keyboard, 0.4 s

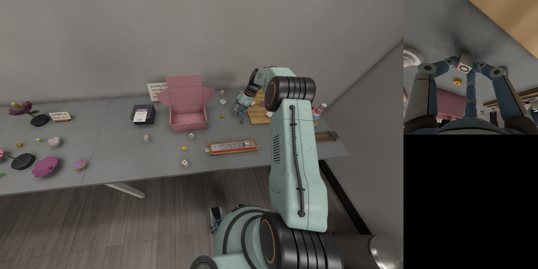R 232 668 607, -24 97 -4, 14 0 -99, 18, tips 0 -34 148, 7 5 146, -7 5 146. Base. Head -6 57. Camera 700, 0 84 54, 100 0 0

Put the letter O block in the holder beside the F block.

> r27 s3 i2 q3 l1 x15 thumb 0 1 0 index 0 -2 0 middle 1 -3 -1
